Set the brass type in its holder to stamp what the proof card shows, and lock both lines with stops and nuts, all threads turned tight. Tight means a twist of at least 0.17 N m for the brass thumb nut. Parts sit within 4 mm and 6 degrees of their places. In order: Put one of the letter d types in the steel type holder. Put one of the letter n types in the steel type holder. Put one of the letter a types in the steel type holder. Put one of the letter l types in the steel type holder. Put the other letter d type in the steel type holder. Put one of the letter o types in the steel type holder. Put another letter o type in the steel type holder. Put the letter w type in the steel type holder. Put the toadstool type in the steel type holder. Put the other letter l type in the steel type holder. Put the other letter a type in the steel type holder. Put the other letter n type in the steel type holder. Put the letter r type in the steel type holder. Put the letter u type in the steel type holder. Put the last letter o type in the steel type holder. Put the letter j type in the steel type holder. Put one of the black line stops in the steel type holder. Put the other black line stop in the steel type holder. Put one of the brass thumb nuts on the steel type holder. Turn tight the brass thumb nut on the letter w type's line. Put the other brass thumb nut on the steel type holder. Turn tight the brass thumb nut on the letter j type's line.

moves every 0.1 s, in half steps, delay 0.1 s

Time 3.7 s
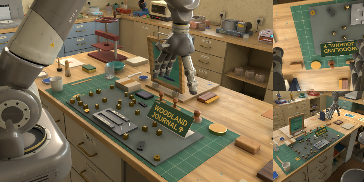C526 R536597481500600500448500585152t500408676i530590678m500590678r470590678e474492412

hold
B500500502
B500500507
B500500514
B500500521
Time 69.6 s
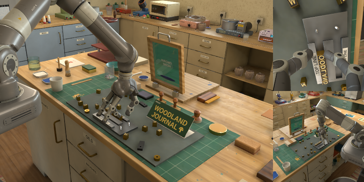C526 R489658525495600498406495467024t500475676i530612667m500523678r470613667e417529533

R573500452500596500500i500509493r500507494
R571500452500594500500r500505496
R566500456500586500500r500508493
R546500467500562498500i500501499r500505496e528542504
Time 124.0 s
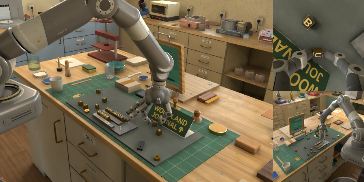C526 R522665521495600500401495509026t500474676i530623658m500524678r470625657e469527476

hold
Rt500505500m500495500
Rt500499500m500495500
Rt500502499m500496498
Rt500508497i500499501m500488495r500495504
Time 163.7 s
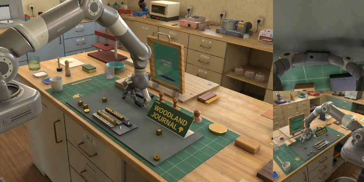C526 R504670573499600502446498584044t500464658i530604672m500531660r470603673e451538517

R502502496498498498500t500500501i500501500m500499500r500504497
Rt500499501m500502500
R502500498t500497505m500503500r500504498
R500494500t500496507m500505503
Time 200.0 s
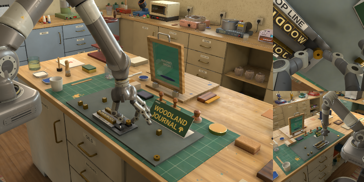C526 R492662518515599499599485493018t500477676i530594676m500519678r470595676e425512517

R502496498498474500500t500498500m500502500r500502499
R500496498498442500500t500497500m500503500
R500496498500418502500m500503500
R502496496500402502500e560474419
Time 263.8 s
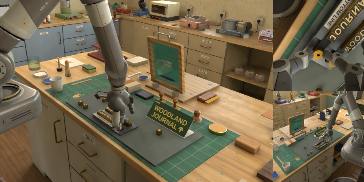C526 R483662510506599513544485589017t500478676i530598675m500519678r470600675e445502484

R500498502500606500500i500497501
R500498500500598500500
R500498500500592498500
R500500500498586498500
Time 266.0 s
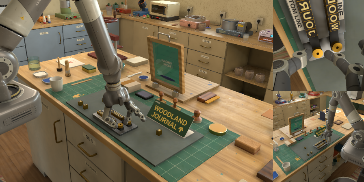C526 R483661510512599508581485557027t500473676i530595676m500524678r470599675e439501491

R502500498502390502500i500519489r500514491
R502500500502386502500i500520488r500519487
R502500500502386500500i500518488r500515489e537510450
R500500500500386500500i500511492r500512491
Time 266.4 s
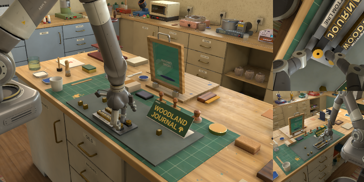C526 R483661510502599514510485598028t500473676i530613666m500524678r470614665e448502478

R500500502500384500500i500508494m500501500r500507494
R502500500500384502500i500505496r500504496
R502502500500386502500t500500499r500502498
R500504500500386500500
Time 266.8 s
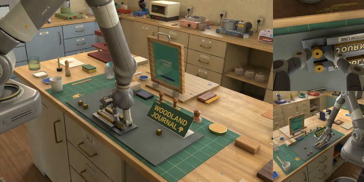C526 R483661510490599510430485570028t500473676i530624658m500525678r470623658e454506472

R500504502500392500500
R500506502500406500500
R502506502500432500500
R500504500500468500500
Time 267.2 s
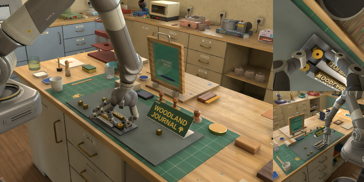C526 R483662510485599501401485502029t500473676i530625657m500525678r470625657e458510470

hold
hold
hold
R500498500t500504501m500495500
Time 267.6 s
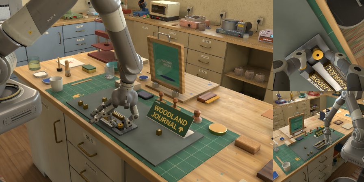C526 R483662510485599499401485494029t500473675i530625657m500525678r470625657e458510470

R500498500500504500500
Rt500504500m500495500
Rt500500499m500494500
R498500500500502500500m500494500
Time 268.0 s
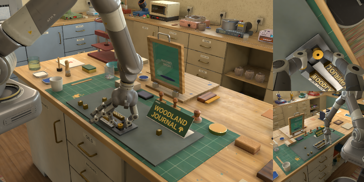C526 R483662510485599500401485495022t500475676i530625657m500520678r470625657e458510470

R498500500500508500500t500505499m500495498r500499501
R500500500500532500500t500511497i500496503m500488495r500494505
R500500500500562500500t500517495i500492506m500481491r500493506
R500500498500590500500i500492506m500480491r500492506e485486511
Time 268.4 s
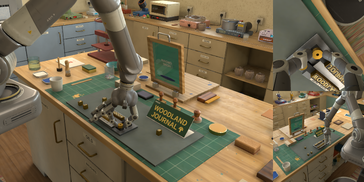C526 R483662510485599502402485513018t500476676i530622659m500518678r470622659e457509470

R498500498500608500500t500516495i500492506m500479491r500492506
R498500500500614500500i500492506r500492506
R498498500500616500500i500492505r500492505
R498500500500616500500i500492505r500492505
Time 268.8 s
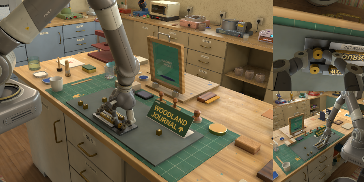C526 R483662510492599512443486581017t500478676i530612667m500518678r470612667e453505474

R498500500500614500500i500492505r500492505
R498498500500614500500i500492505r500492505
R498500500500614500500i500492505r500492505
R498500500500614500500i500492504m500478490r500492504
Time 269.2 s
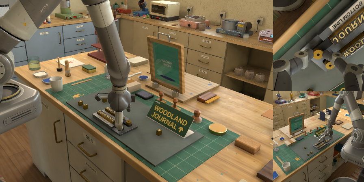C526 R483662510504599514526486595017t500478676i530603673m500518678r470603673e446502483

R498500500500610500500
R500500502500602500500e448504575
R500500502500592500500i500498501r500498501
R500500500500588498500
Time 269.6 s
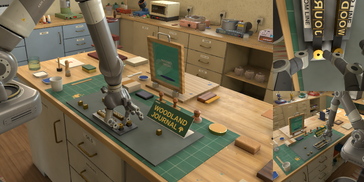C526 R483662510512599507587486547017t500478676i530596676m500518678r470596676e435503498

R500500500498584498500
R500498500498568498500
R500498500500536498500
hold
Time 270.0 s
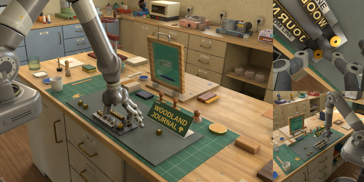C526 R483662510515599499599485493017t500478676i530595676m500518678r470595676e426507511

R502500500500500500500
hold
hold
Rt500509497m500486495
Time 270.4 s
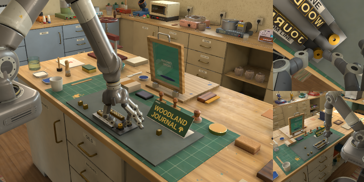C526 R483662510514599499599485492017t500478676i530595676m500518678r470595676e425507511

R500498500500492500500t500501499m500498499
R500496498500466500500t500499500m500501500
R500496498500438500500t500498500m500502500
R502494498502418500500t500497500m500503500
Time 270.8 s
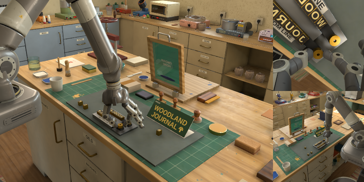C526 R483662510514599501599486510021t500476676i530595676m500521679r470595676e430504505

R502494498502410500500t500496500m500503500
R500494498500404500500
R500498500500398500500i500502499m500502500r500502499
R500500500502394502500t500500499i500515492r500515492e546502435
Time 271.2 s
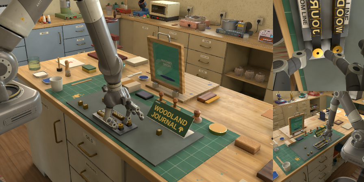C526 R483661510511599510569486571028t500472676i530595676m500523679r470595676e441501488

R500500500502390502500i500517491m500501499r500522487
R502500500500386502500t500501500i500516490r500522486
R502500500500386500500i500514490r500514490
R502500500500386500500i500512491r500509493
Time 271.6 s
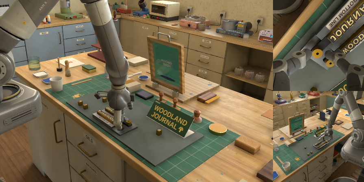C526 R483661510499599514492486599028t500473676i530612667m500524678r470617663e449503477

R502500500500384502500i500510492r500505495
R500502500500386502500
R500504500500386500500r500504496
R500504502500390500500r500505496
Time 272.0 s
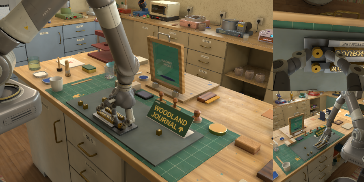C526 R483661510488599508418485556028t500473676i530624658m500524678r470620661e455507471

R500506502500406500500i500501499
R502506502500430500500
R500504500500466500500r500501499
R500500500500492500500
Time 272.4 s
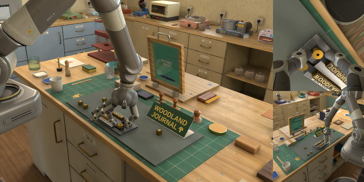C526 R483662510485599500401485496028t500473676i530625657m500525678r470625657e458510471

hold
hold
R500500500500502500500t500506500m500496501
hold
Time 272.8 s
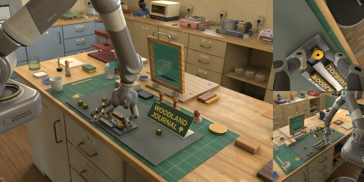C526 R483662510485599500401485496027t500474676i530625657m500524678r470624657e458510471

R498500500500504500500m500495500
Rt500500499m500494500
Rm500494499
R498500500500506500500t500504499m500496499
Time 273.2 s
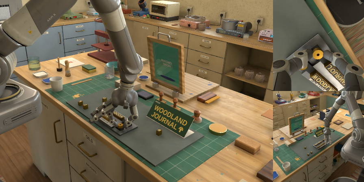C526 R483662510485599500401485498021t500475676i530625657m500519679r470624657e458510471

R500500500500532500500t500511497i500496504m500490496r500497503e492494508
R500500500500562500500t500517495i500493506m500482492r500493506
R498500500500590500500t500517494i500493506m500479490r500493506
R498498498500608500500i500492506m500478490r500492506
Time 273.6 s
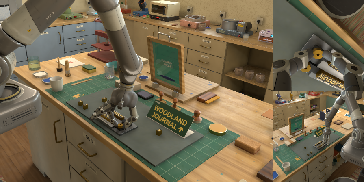C526 R483662510487599506409486540017t500477676i530619662m500518678r470619662e456508472

R498498498500614500500t500516494i500492506r500492506
R498498500500616500500i500492506r500492506
R498498500500616500500i500492505r500492505
R498498500500614500500i500492505m500479491r500492505
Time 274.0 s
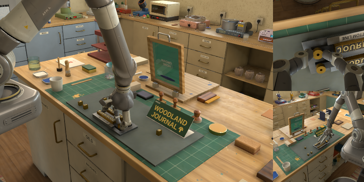C526 R483662510496599514473486595017t500477676i530610669m500518678r470610669e451504476

R498498500500614500500i500493504r500493504
R498498500502616500500i500492504r500493504
R498500500500614500500
R498498500500610500500i500494503r500495503e450498575
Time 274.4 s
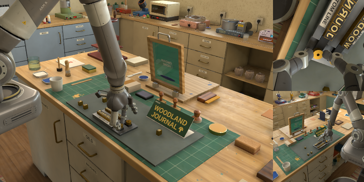C526 R483662510508599512557486581017t500478676i530601673m500518678r470602673e444502486

R498498502500600498500i500494503r500496502
R500500502500592498500
R500498500500588500500
R500498500498582500500
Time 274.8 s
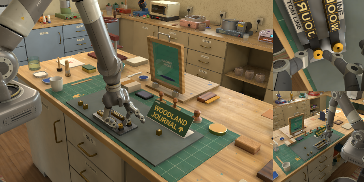C526 R483662510514599504596486522017t500478676i530595676m500518678r470598675e432504503

R500498502498566500500m500478490r500499500
R500498500500534498500
R500498500500510498500
Rr500498501
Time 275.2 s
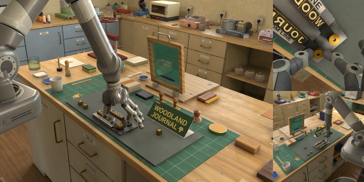C526 R483662510515599499599485491017t500478676i530595676m500518678r470596676e425507512

hold
Rt500509497m500486495r500499500
R502498500500498500500t500502499m500497499r500501499
R500498500500486500500t500499500m500501500
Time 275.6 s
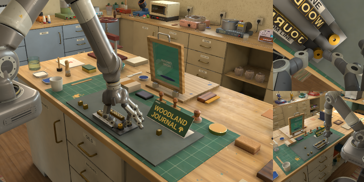C526 R483662510514599499599486493018t500477676i530595676m500519678r470595676e425507512

R500496498500460500500t500498500m500503500
R500494498500436500500t500497500m500503500
R500494498502418500500t500496500m500503500
R500496498502410500500
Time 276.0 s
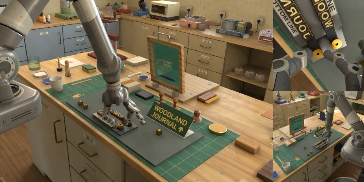C526 R483661510514599505592485536025t500474676i530595676m500522679r470596675e433503500

R502496498500404500500t500499500i500505497m500503500r500505498
R500498500500398502500i500517491r500517491
R500500500500392502500i500520488r500520488
R502500498502388502500i500516490r500517488
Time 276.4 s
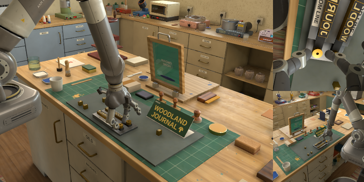C526 R483661510506599513540486591029t500473676i530609669m500525679r470610668e444501484

R502500498502386502500i500513490r500513490e537512450
R502500500500386502500i500510492r500509493
R500500502500384500500i500508494r500506495
R500502500500386500500
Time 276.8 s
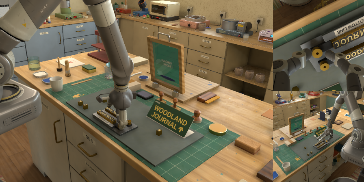C526 R483661510494599513455486588029t500473676i530622659m500525679r470623658e451504475

R502502500500386502500
R500504500500386502500
R500506502500396500500
R500506502500414500500
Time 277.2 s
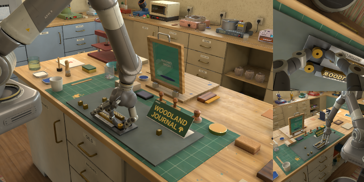C526 R483662510486599504404485525029t500473676i530624657m500525679r470624657e456508471

R502504502500444500500
R500502500500478500500
R500500500500496500500
hold
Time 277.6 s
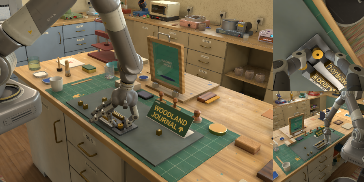C526 R483662510485599500401485499029t500473676i530624657m500525679r470624657e458510471

Rt500502500m500498500
Rt500506500m500493500
R498500500500502500500
Rt500501500m500493500
R498500500500502500500m500493499
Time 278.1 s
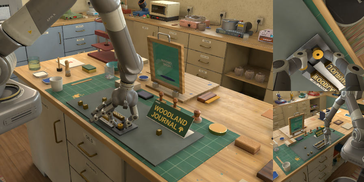C526 R483662510485599500401485500021t500475677i530624657m500520679r470624657e458510471

R498500500500504500500t500505498m500494497
Rt500512496i500496503m500487494r500496504
R500500500500518500500t500517494i500493506m500480491r500493506
R500500500500546500500t500517494i500493506m500479491r500493506
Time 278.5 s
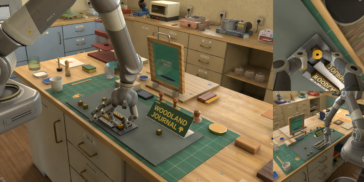C526 R483662510485599501401485504018t500476676i530622659m500518678r470623658e457510471

R498498498500576500500i500492506r500492506e486488509
R498498498500600500500i500492506r500492506
R498500500500612500500i500492506r500492506
R498498498500616500500i500492505r500492505
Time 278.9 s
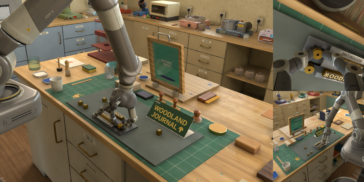C526 R483662510489599509422486561017t500477676i530613667m500518678r470613666e454507473

R498498498500616500500i500492505r500492505
R498498500500616500500r500492505
R498498500500616500500i500494503r500492505
R498498500500614500500
